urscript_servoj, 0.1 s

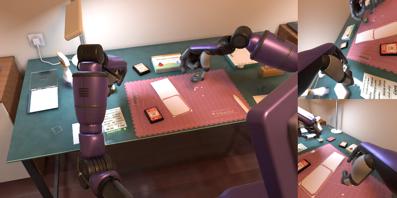R joints 109 20 -78 71 88 -57 36, 984 39 87, -15 40 -90, 92 40 2, 28, tips 28 44 201, 28 120 201, 11 76 130, -17 70 115, -37 68 104. L joints 81 27 -14 82 48 -102 -22, 969 438 83, 7 10 -99, -79 62 0, 22, tips 28 -47 198, 29 -115 197, 11 -76 127, -18 -70 114, -38 -69 103. Torso joints 154. Camera -71 474 967, 72 -15 -68, -21 -98 -1
servoj([1.8938, 0.3429, -1.3548, 1.2337, 1.5384, -1.0030, 0.6227]) # right
rq_move(212) # right
set_thumb([0.028, 0.044, 0.201]) # right
set_index([0.028, 0.120, 0.201]) # right
set_middle([0.011, 0.076, 0.130]) # right
set_ring([-0.017, 0.070, 0.115]) # right
set_little([-0.037, 0.068, 0.104]) # right
servoj([1.4058, 0.4679, -0.2425, 1.4260, 0.8412, -1.7858, -0.3909]) # left
rq_move(221) # left
set_thumb([0.028, -0.047, 0.198]) # left
set_index([0.029, -0.115, 0.197]) # left
set_middle([0.011, -0.076, 0.127]) # left
set_ring([-0.018, -0.070, 0.114]) # left
set_little([-0.038, -0.069, 0.103]) # left
set_torso([0.154])

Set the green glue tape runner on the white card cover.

servoj([1.8991, 0.3422, -1.3436, 1.1406, 1.5733, -1.0301, 0.4846]) # right
rq_move(210) # right
set_thumb([0.028, 0.043, 0.200]) # right
set_index([0.028, 0.121, 0.202]) # right
set_ring([-0.017, 0.070, 0.116]) # right
set_little([-0.037, 0.068, 0.105]) # right
servoj([1.3980, 0.5078, -0.2323, 1.4262, 1.0070, -1.8440, -0.4690]) # left
rq_move(218) # left
set_thumb([0.029, -0.046, 0.197]) # left
set_index([0.029, -0.118, 0.197]) # left
set_middle([0.011, -0.076, 0.130]) # left
set_ring([-0.018, -0.070, 0.116]) # left
set_little([-0.037, -0.069, 0.104]) # left
